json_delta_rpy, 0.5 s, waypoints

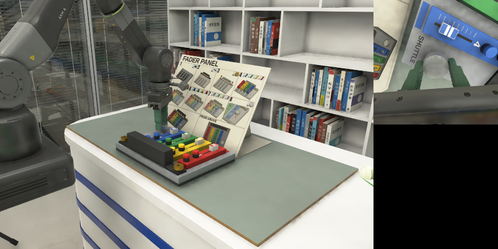R 535 -8 72, 0 0 -100, -87 -50 0, 43. Base. Camera -120 -880 465, 62 70 -34, 75 -67 -1

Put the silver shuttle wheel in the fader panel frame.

{"arm": {"position": {"x": -0.2, "y": -2.1, "z": -3.7}, "grip": 0.30}}
